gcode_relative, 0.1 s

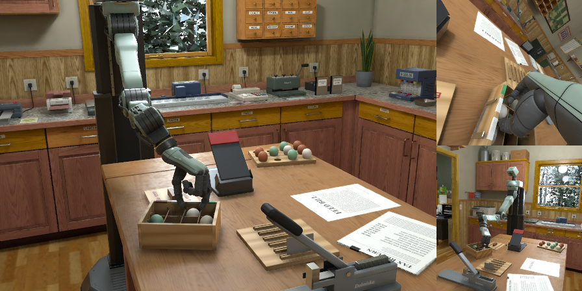R 832 54 80, 18 -10 -98, 55 83 2, 24, tips 19 26 149, 20 87 150, 8 52 88, -14 49 79. Base. Camera 1932 -252 574, -91 32 -27, 34 94 -2

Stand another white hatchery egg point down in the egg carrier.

G91 G1 X-4.4 Y11.5 Z16.3 A0.0 B0.0 C-1.0 S25.1
